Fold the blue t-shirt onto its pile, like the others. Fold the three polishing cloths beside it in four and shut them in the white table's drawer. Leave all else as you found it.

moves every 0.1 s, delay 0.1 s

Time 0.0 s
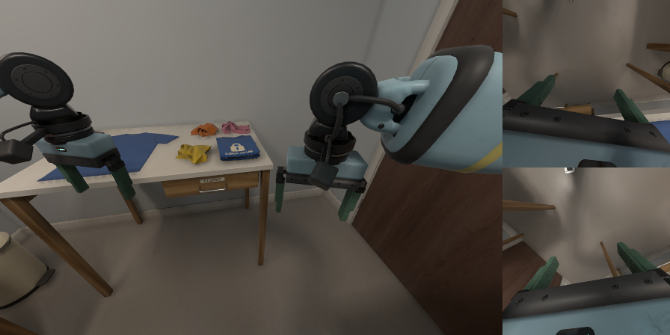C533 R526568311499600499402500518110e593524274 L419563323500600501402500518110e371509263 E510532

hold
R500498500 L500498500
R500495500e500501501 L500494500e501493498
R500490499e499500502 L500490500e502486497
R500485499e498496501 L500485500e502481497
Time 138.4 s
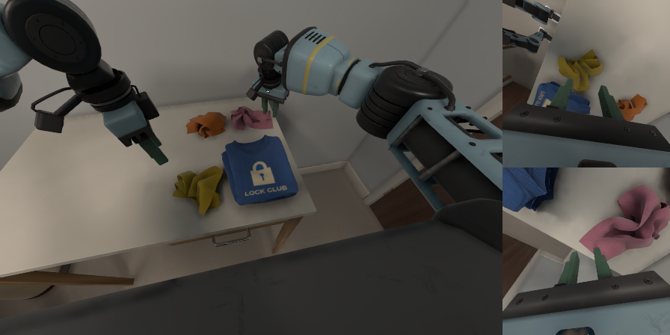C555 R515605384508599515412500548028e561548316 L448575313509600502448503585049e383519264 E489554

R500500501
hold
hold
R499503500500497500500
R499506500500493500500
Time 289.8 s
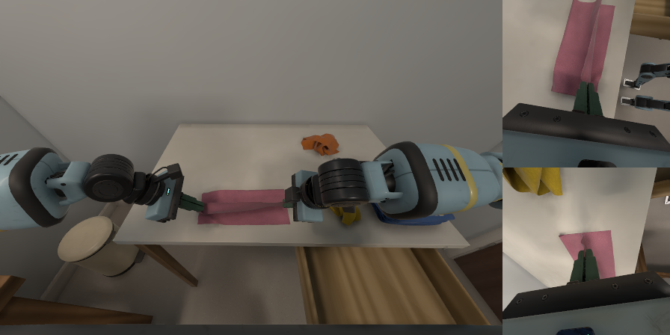C546 R523611317475589538495538408002e612549285 L464609315557580519504521402001e367548267 E500546

R501518491507501500500 L500518491503499500500
R500515493506500500500 L500515493
R500511496504500500500 L500512496501499500500
L500506498
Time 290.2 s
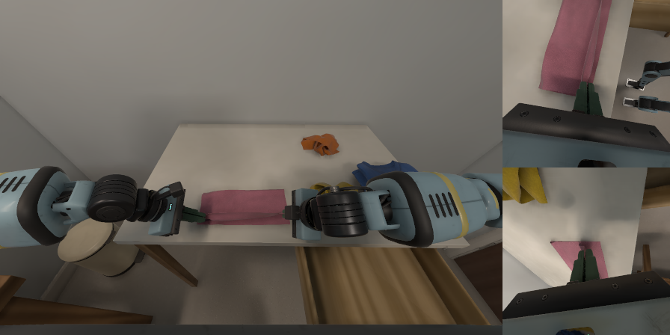C546 R523619314475585546494546411002e613556284 L464616311557579523505524403001e366550266 E500546

L500502499
R500500500
hold
R500499500 L500499501
R499493501498500500500 L499493501499501500500
R499487502496500500500 L499486503498501501500
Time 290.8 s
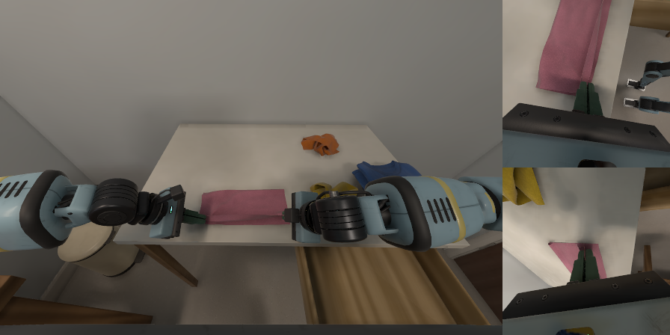C546 R523619313475585546494546412002e613557284 L464617311557579523505525403001e366551266 E500546

R499480506493500500500 L499478506497501501500
R499474510492499500500 L499472509496502501500
R499473512491499500500e498476502 L499470513496502500500e503485506
R500475515491499500500 L500472517496502500500e506486508
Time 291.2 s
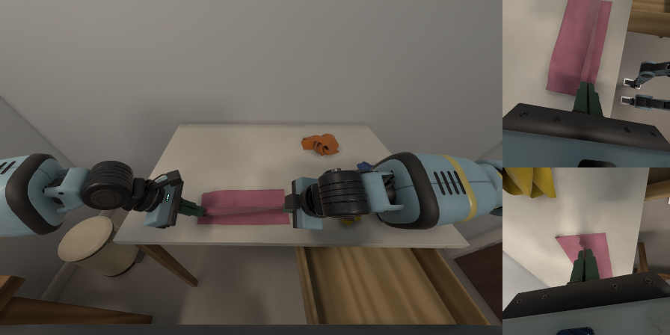C546 R523611316475589538495538408002e613551285 L463608313557580518503520402001e366547266 E500546

R500476518491499500500 L500475521496501500500e509489511
R500478521492499500500 L500478523496501500500
R500481523492499500500 L500480525496501500500
R500483524492499500500 L500483527496501500500
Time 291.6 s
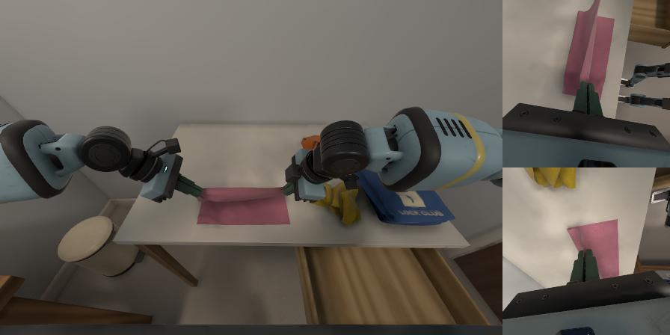C546 R523600324475593525496525403002e610543287 L463596322557581512500514401001e370542271 E500546

R500487526491499500500 L500487529496501500500
R500492528491499500500 L500491531496501500500
R501496529492499500500 L500495532496501500500
R501497528492499500500 L500498531497501501500
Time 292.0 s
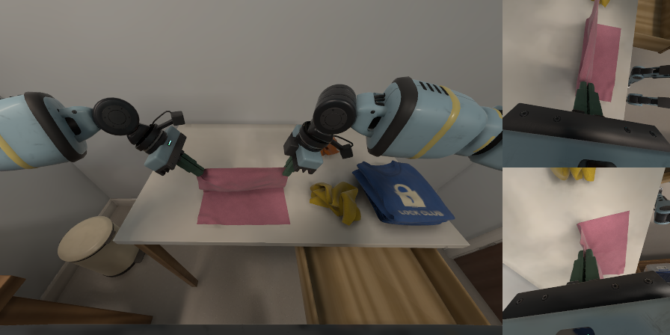C546 R522594335474596512498512401002e604541290 L463590335557582505499507400001e376541278 E500546

R500498523494499500500 L500499525498501501500e518500516
R500499517496500500500e486498507 L500500518498501500500e514498511
R501500508498500500500 L500500509
R500499502
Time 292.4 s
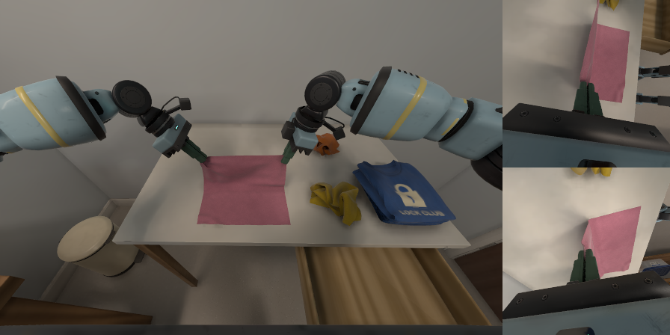C546 R523594345474597502499502400002e597541294 L463589345557582500497503400001e384541285 E500546

hold
L500500500
hold
hold
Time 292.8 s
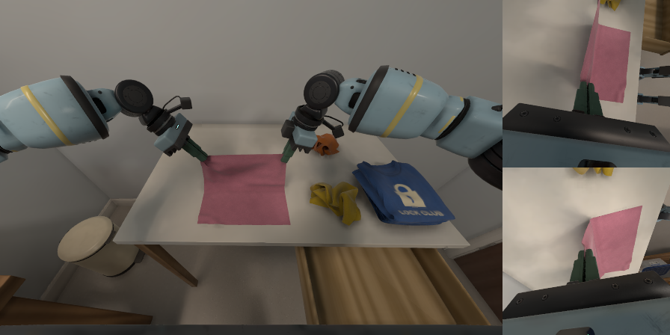C546 R523594346474596501500501400002e596541295 L463589346557582501497503400001e385541285 E500546

hold
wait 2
R500500495501500500500 L500501495
R501501489503501500500 L500503488501499500500
R501501482505501500500 L499505481503498500500
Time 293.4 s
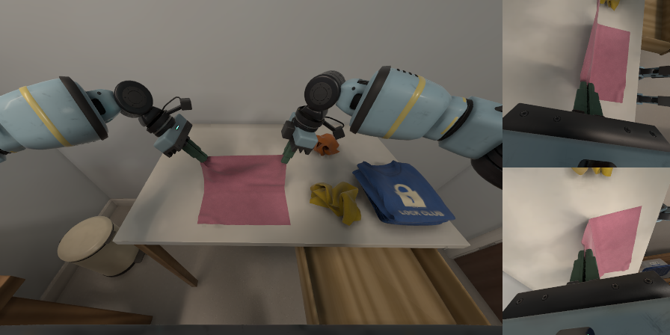C546 R523594344474596503499503400002e597541294 L464590345557582501497503400001e384541285 E500546

R500502477506501499500 L499506476503499500500
R500503475507501499500 L500508475503499500500
R500505475507500500500 L500510475503499500500
R500508477507500500500 L500510476503499500500
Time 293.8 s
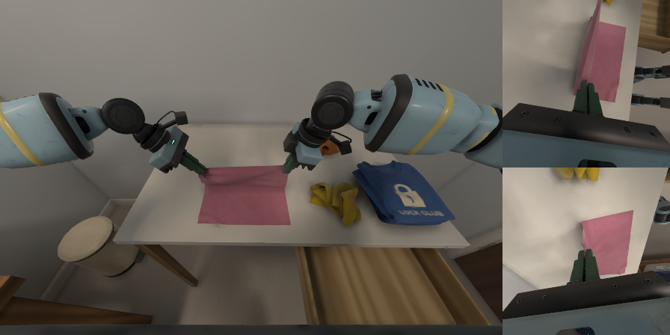C546 R523595334475596514498513401002e604541291 L463593335557582506499508400001e377542279 E500546

R500512477507501500500e512500492 L500510477503499500500
R500514478507501500500 L500512478503499500500
R500515480507501500500 L500515479503499500500
R500518481507501500500 L500517481503499500500e490502489
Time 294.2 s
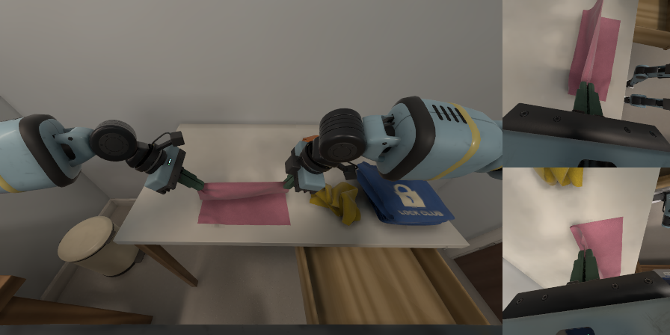C546 R523600324475594525497524403002e610542287 L464598325557581512501514401001e372543273 E500546

R500519483507501500500 L500519483504499500500
R500522485507501500500 L500520485504499500500
R500522487508501500500 L500522487503499500500
R501524489508501500500e503515498 L500523489503499500500
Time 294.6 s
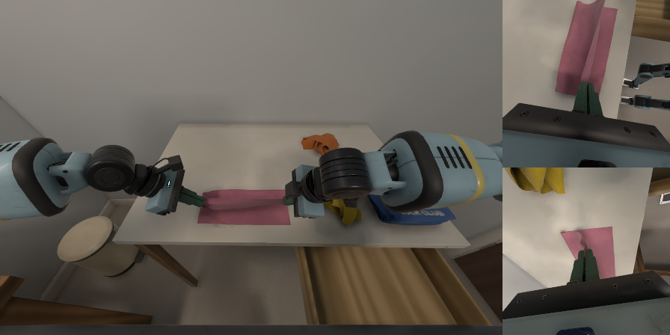C546 R523608317475590535495535407002e612546285 L464606317557580517503519402001e368545269 E500546

R501523491508501500500e500515499 L500522491504499500500
R501519494506501500500 L500518495503499500500
R500514497504500500500 L500514497502499500500
R500507499503500500500 L500507499
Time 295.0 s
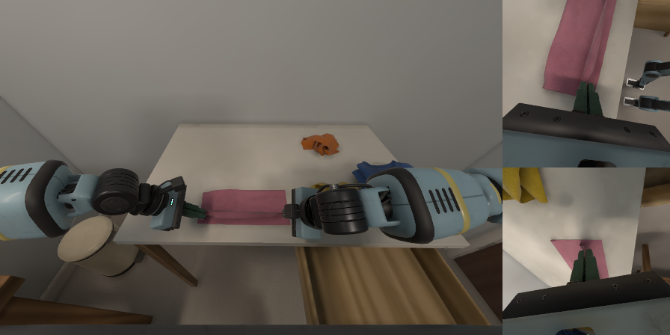C546 R523618314475586545494545411002e612553285 L464616314557579522504524403001e367549268 E500546

hold
L500500500
R501500500
hold
R500500499 L500500499501499500500
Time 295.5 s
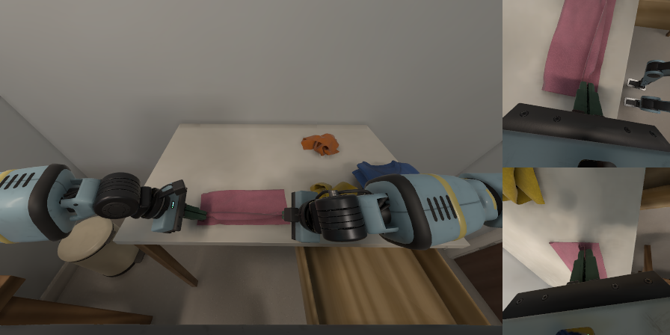C546 R523619313475585546494546412002e612555285 L464617314557579522504524403001e367550267 E500546

R500500497501500500500 L500500497502499500500
R500501495503500500500 L499501493504499500500
R500501493504501500500 L499501490505499500500
R500501493504501500500 L500500490505498500500
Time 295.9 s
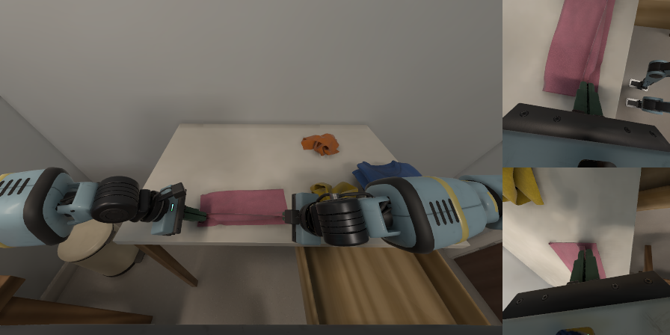C546 R523619312475584548494548412002e613556284 L464617312556578526505528404001e366551266 E500546

R500501494503500500500 L500500492505498500500
R500500496502500500500 L500500495
L500500498501500500500
hold
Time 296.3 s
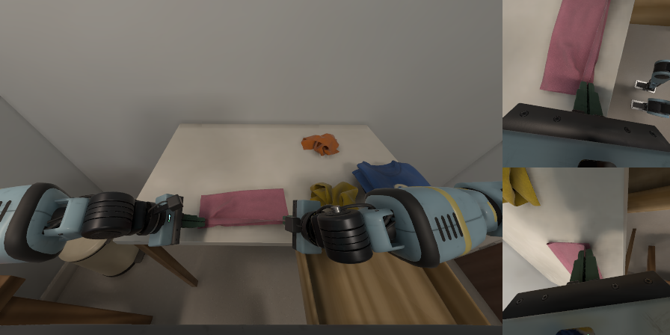C546 R523619309476582552493552415002e612558284 L464617309556576532508534406001e365553263 E500546

hold
R500500499500500500522 L500500499500500500522
R500499498 L500499499e498504497
hold
